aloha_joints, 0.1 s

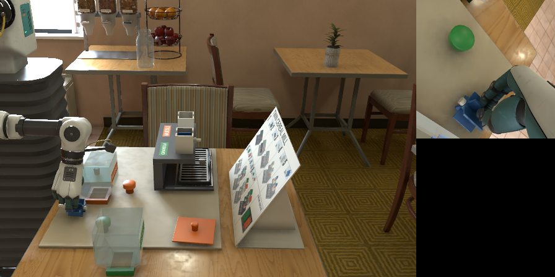R joints -2 40 91 24 -96 84, 313 -496 819, -19 37 -91, 1 -93 -37, 0, tips 14 41 123, 20 54 125, 5 53 125, -10 41 61, -21 40 55. Torso joints 421. Base. Camera 658 -1543 1516, 4 91 -42, 100 -3 2
[-0.038, 0.689, 1.582, 0.415, -1.684, 1.462, 0.00, 0.014, 0.041, 0.123, 0.020, 0.054, 0.125, 0.005, 0.053, 0.125, -0.010, 0.041, 0.061, -0.021, 0.040, 0.055, 0.421, 0.000, 0.000, 0.000]

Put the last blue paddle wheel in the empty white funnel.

[-0.037, 0.689, 1.582, 0.415, -1.684, 1.462, 0.00, 0.020, 0.075, 0.104, 0.019, 0.035, 0.116, 0.005, 0.035, 0.114, -0.010, 0.041, 0.058, -0.021, 0.040, 0.053, 0.421, 0.000, 0.000, 0.000]
